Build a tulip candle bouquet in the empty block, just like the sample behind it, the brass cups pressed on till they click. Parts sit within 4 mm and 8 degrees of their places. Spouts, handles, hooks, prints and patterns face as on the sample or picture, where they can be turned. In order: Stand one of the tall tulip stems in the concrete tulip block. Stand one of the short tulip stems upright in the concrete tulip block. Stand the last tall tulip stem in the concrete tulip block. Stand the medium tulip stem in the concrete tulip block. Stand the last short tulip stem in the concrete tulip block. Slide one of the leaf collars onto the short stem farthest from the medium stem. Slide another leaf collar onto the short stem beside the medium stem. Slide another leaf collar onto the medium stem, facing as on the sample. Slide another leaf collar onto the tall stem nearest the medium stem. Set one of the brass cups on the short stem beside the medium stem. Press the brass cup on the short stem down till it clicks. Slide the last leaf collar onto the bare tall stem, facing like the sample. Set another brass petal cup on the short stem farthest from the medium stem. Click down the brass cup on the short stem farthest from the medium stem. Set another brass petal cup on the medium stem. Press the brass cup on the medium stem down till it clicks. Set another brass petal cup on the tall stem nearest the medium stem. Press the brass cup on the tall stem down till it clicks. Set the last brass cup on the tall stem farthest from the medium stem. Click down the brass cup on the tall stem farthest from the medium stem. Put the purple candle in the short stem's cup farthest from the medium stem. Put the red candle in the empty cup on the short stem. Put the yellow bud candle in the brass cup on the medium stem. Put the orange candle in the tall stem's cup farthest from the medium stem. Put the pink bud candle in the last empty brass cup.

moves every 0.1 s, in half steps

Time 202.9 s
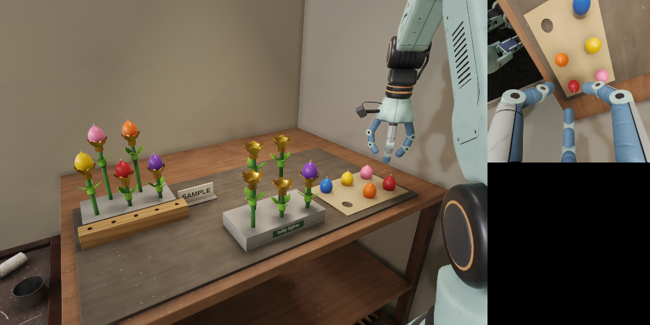C524 R597585439500600500544500590050t500467647i528516647m472516647e575479368

R543562522502518499500
R524554512
R509538504
R500520500500500500500
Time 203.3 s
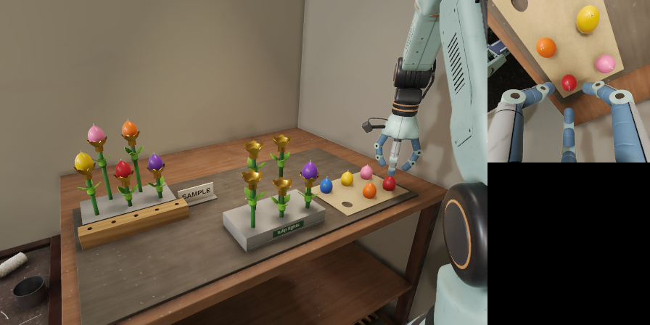C524 R604597442500600501551499586050t500467647i528516647m472516647e579484375

hold
hold
R499500498
R499504498
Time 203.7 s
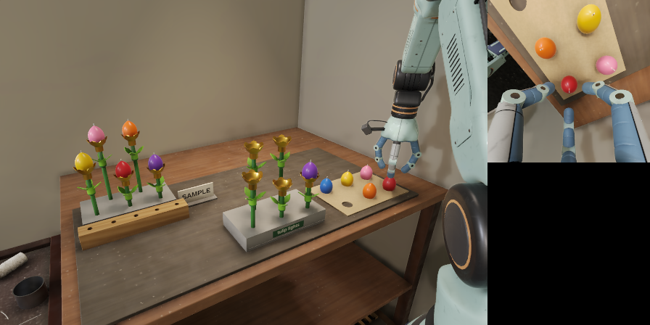C524 R604598442500600501552499586050t500467647i528516647m472516647e579485376

R500518500
R499536503
R499546503
R500544500t500507500i494497500m506497500
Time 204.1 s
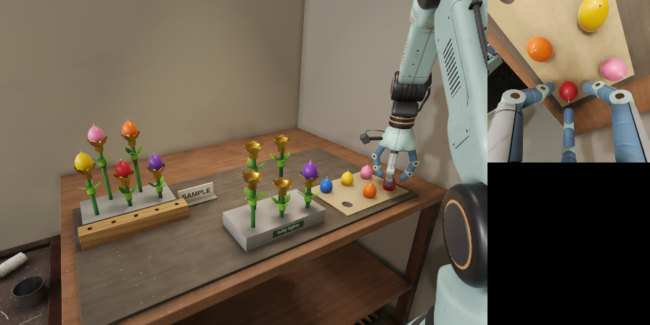C524 R603606443500600500552500586049t500467647i528516647m472516647e580487379

R500528500t500504499i498499499m502498499
R500512500t500506498i493496498m507496498
Rt500506500i495497500m505497500
Rt500504500i497498500m503498500
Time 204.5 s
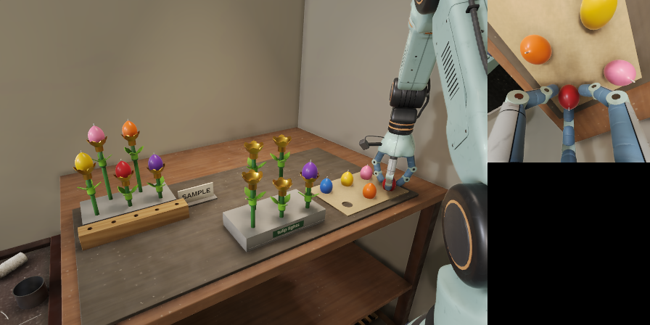C524 R604608443500600500552500586035t500475646i522513646m478513646e580489381

Rt500503501i497498501m503498501
Rt500499500i496498500m504498500
Ri499499500m501499500
Rt500504498i497498498m503498498
R500498500t500508497i492496496m508496496
R497478499t500510497i489494495m511494495
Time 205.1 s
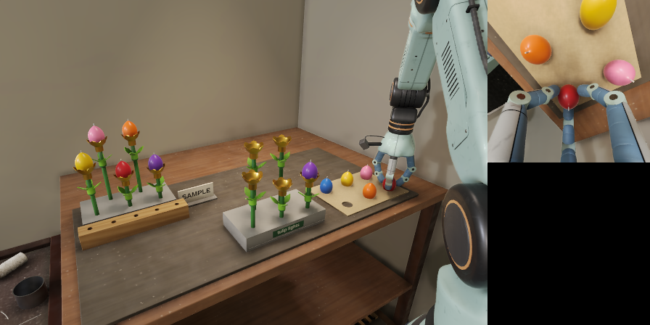C524 R603608443500600500552499586031t500476646i521512646m480511646e580489381

R494454497
R478436489
R462426479
R443428469
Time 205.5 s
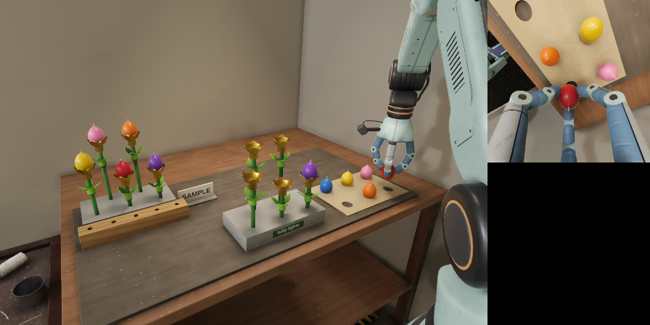C524 R599595440500600501552499586030t500477646i520512646m480511646e576482372

R433434463
R425438460
R421444458
R420450456
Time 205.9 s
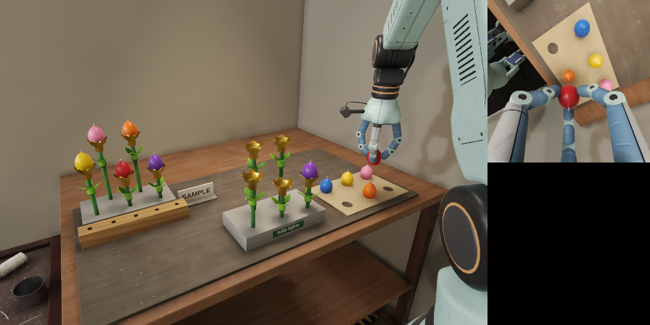C524 R583581431501600501552499586030t500477646i520512646m480511646e569474358

R419452457
R418452455
R418454455
R418456455
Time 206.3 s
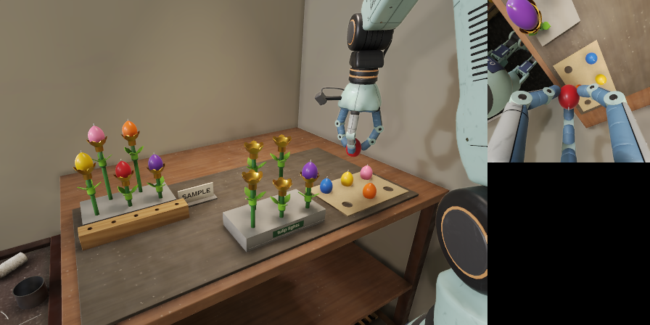C524 R565571422501600501552499586030t500477646i520512646m480511646e564470343

R415456454
R413458455
R413460455
R412466454
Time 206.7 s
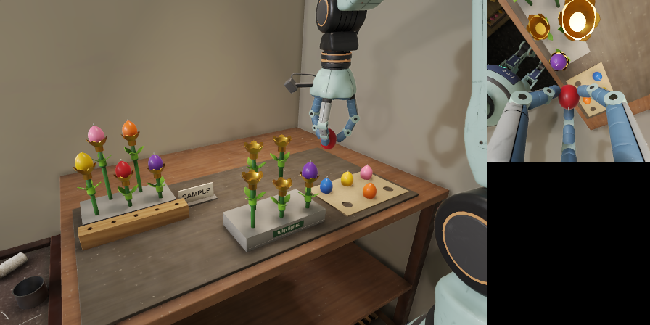C524 R546562412501600501552499586030t500477646i520512646m480511646e564468332

R412474454
R410488453
R412506454
R432536466
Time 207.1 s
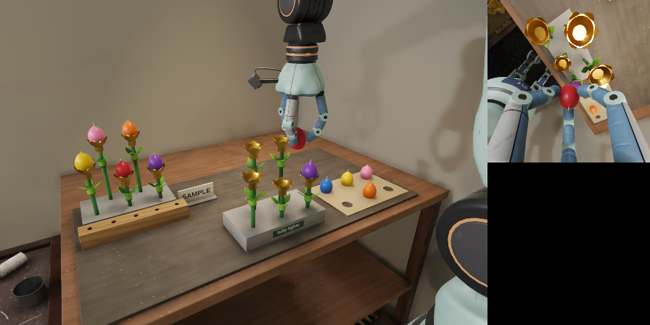C524 R527559401501600501552499586030t500477646i520512646m480511646e565467329

R460558480
R482554491
R495540498
R500520500
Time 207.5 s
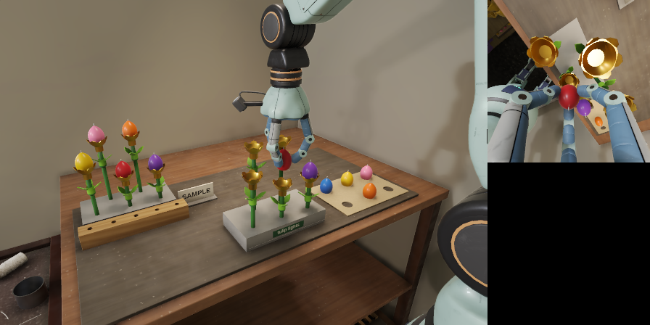C524 R521569398500600500552499586030t500477646i520512646m480511646e562468333

Rt500508497i490495496m510495496
hold
hold
R498516501
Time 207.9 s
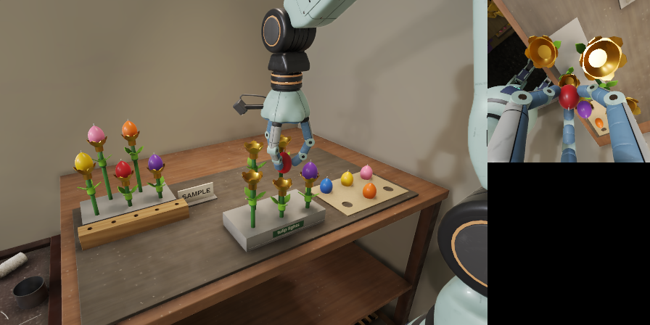C524 R521570398500600501552500586030t500477646i520512646m480512646e562468333

R496532502
R496536502
R498532501
R500524500
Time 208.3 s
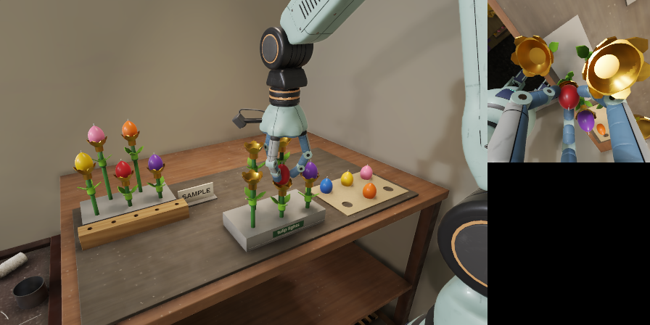C524 R521578399500600500552500586030t500477646i520512646m480512646e560469336

R500518500
R500510500
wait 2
Rt500506498i492496497m508497497
R500498500t500502499i497499499m503499499
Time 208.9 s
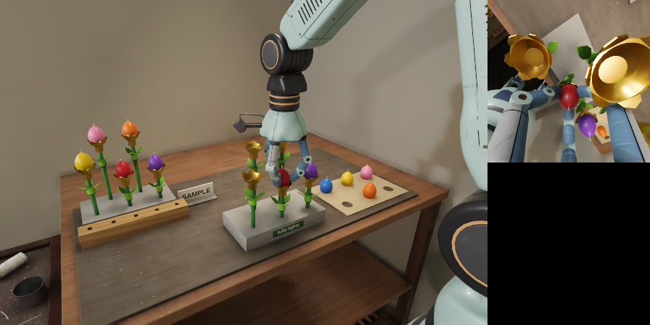C524 R521580399500600500552500586030t500477646i520512646m480512646e559469337

Rt500499500i501501500m499500500
Rt500497500i503502500m497501500
Rt500495500i504502500m496502500
R500496500t500490500i508504500m492505500
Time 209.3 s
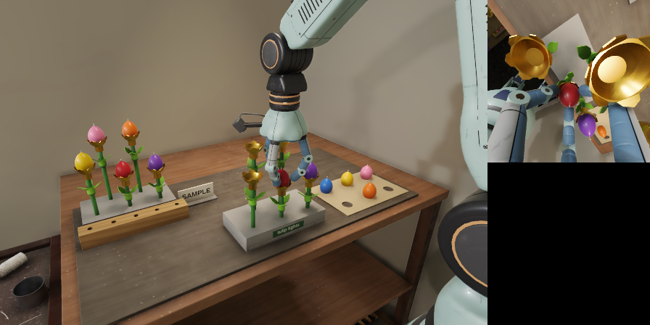C524 R521579399500600500552500586038t500473646i523514646m477513646e559469337

R500476500t500492500m493504500
R500452500i505502500
R501428502
R505412504t500501500i500499500m500500501
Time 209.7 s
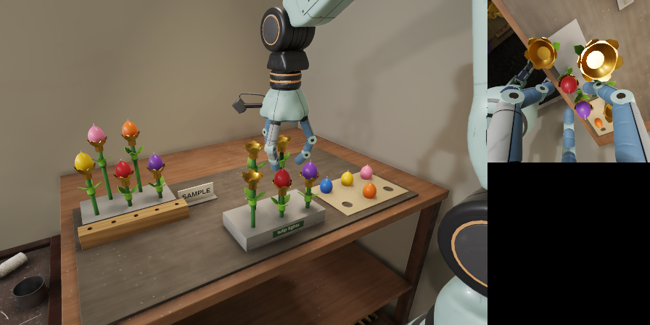C524 R521567399500600501552500586051t500467646i529517646m471517646e562468333

R522414520t500501500i499500500
R544428540m500499500
R561464560
R572500573
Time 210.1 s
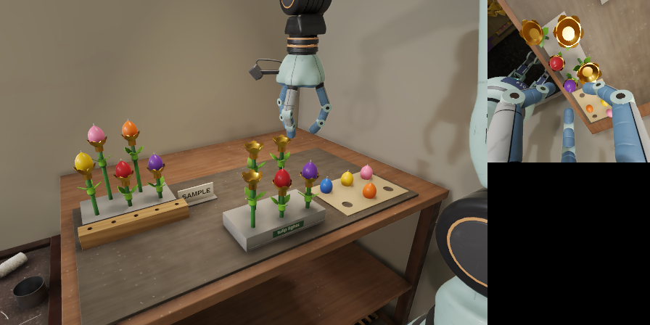C524 R531555409499600500552500586049t500468646i528517646m471516647e564467331

R578524574
R577536573
R575542569
R572546568
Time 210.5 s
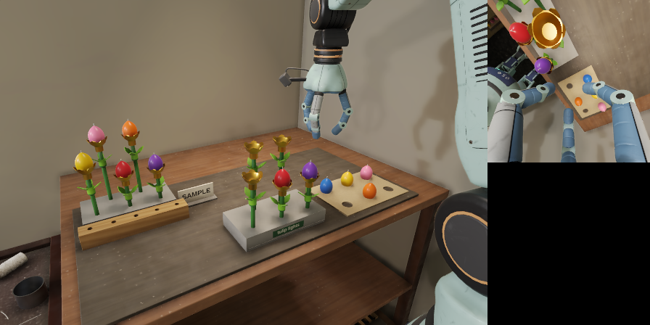C524 R548563424499600500552500586049t500468646i528517646m471516647e562470342

R569550567
R570554569
R571558567
R568560566
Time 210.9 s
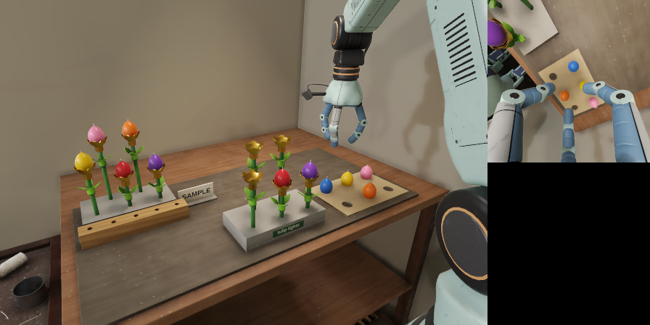C524 R563574439500600500552500586049t500468646i528517646m471516647e564475358

R563566560
R557574553
R543578543
R528574528
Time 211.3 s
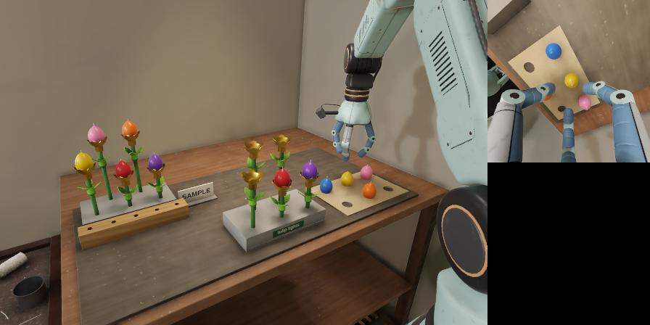C524 R575590449500600500552500586049t500468646i528517646m471516647e567483373

R514560513
R504544503
R499522498
hold
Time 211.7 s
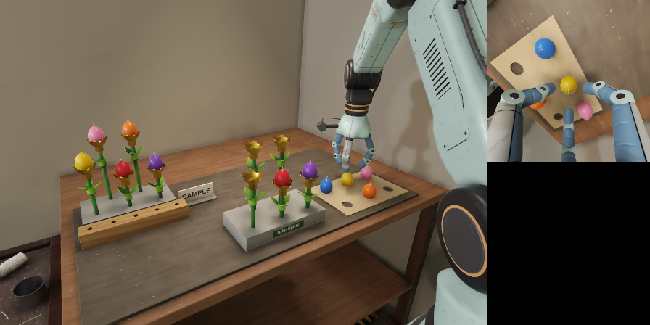C524 R576598450500600500552500586049t500468646i528517646m471516647e568487378

R500500500
hold
R500504500
R500518500
R500534500
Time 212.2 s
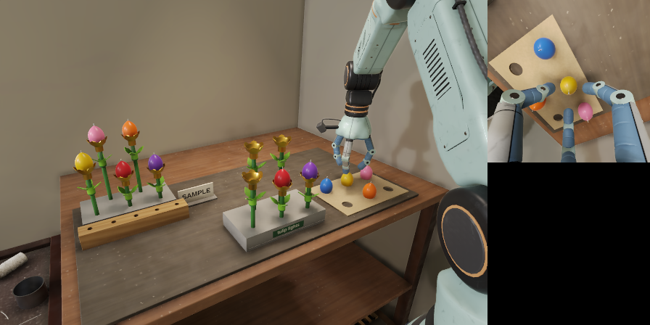C524 R576599450500600500552500586049t500468646i528517646m471516647e568488379

R498544501
R497544499t500505500i495497500m505498500
R500530500t500511500i490494500m510495500
R500514500t500511500i490494500m510495500
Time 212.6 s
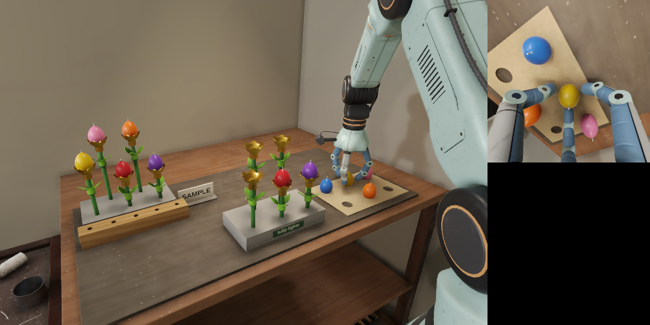C524 R576608451500600500552500586041t500472646i525515647m475514647e568491383

R500504500t500502499i497498499m503498499
Rt500504498i494496497m507496497
Rt500507497i490494495m511494495
hold
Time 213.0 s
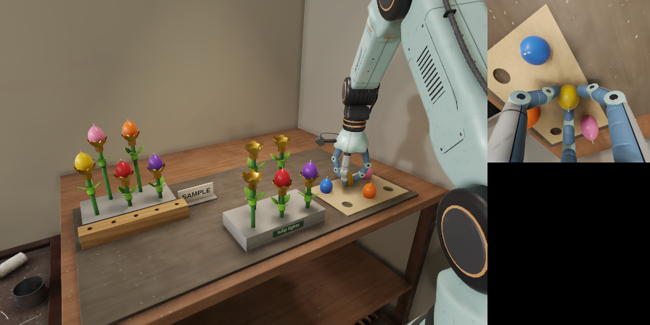C524 R576608451500600501552499586030t500477646i520511646m480512646e568491383

hold
Rt500507497
R500496500m509494496
R500478500
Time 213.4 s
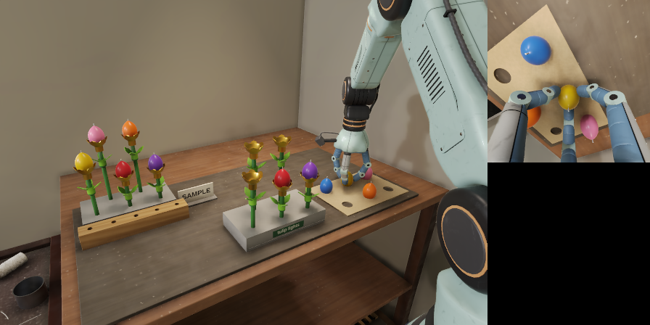C524 R576607450500600500552500586030t500477646i520511646m480512646e568491383

R499454498
R495432494
R486416487500496500500
R472412476500492500500
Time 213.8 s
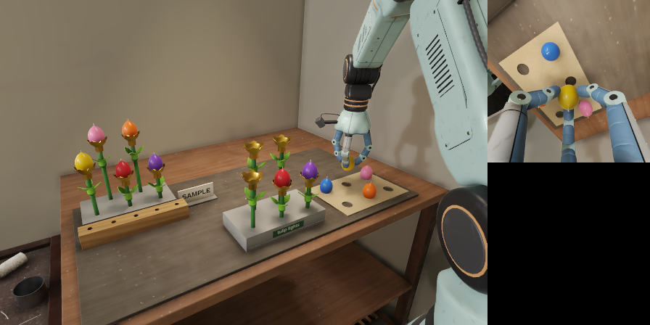C524 R573592448500600501550499587030t500477646i520511646m480511646e567485376

R457416466500490500500
R447424455500486500500
R442432449498484501500
R438438447498480501500
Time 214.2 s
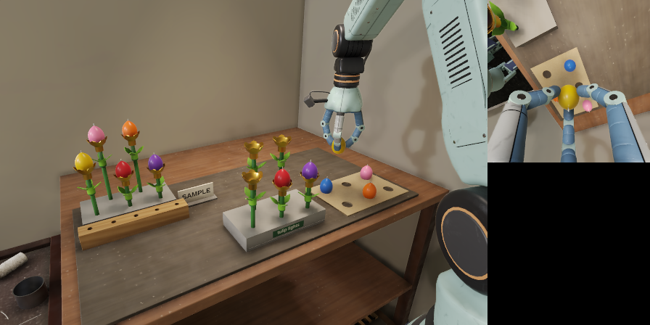C524 R561575438500600501540499592030t500477646i520511646m480511646e564476361

R437442445498476501500
R434446444500474500500
R431450441500474500500
R430452440498470501500
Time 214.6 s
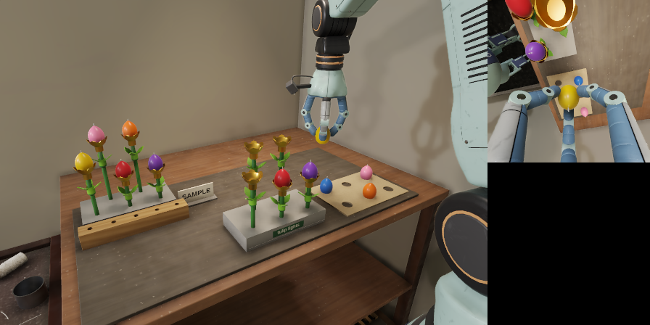C524 R547564426500600502521498598030t500477646i520511646m480511646e562471346

R430454440498470501500
R429456438498468501500
R429458438498468501500
R427460439498470501500
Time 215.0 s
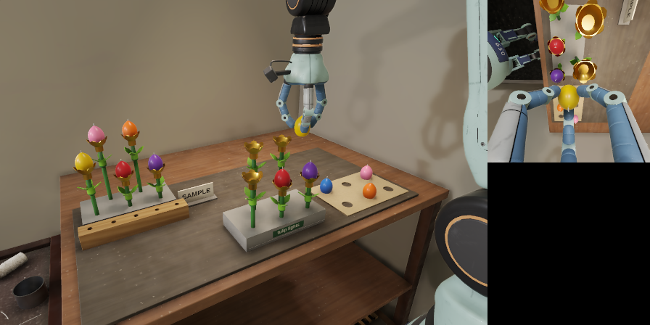C524 R531554412500600502497498600030t500477646i520511646m480511646e563468335

R426464437498470501500
R426472437498472501500
R424478436498474501500
R423494435498476501500
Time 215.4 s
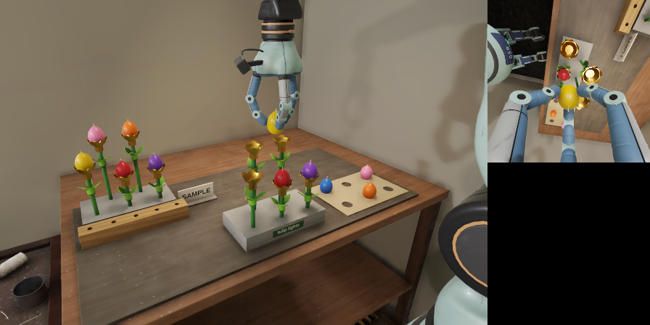C524 R515548398500600501476499597030t500477646i520511646m480511646e565467329

R426512437498478501500
R444538455498486501500
R468558474498494501500
R485554490
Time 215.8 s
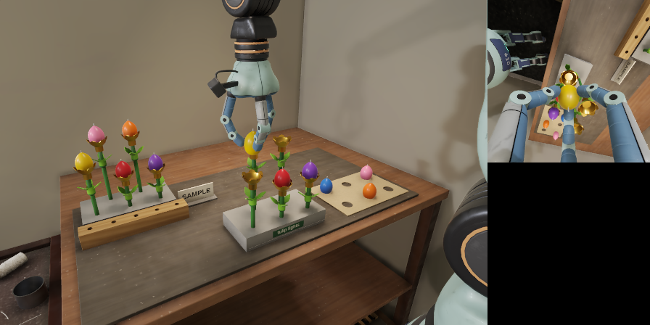C524 R505557389500600501468499595030t500477646i520511646m480511646e564467330

R496538497
R500520500
hold
hold
hold
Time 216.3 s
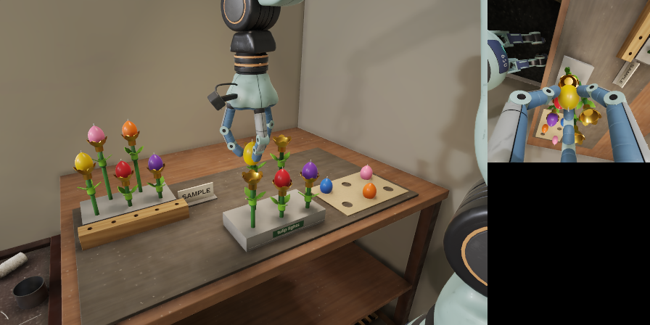C524 R504561389500600501468499595030t500477646i520511646m480511646e562468332

R500516500
R500534500
R500540500
R500536500
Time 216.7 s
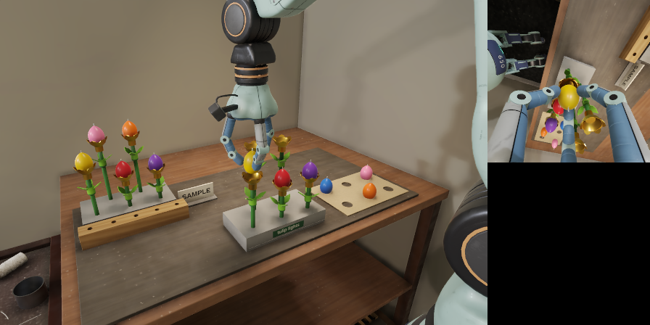C524 R504567389500600501468499595030t500477646i520511646m480511646e561468333

R500528500
R500518500
R502510499
hold
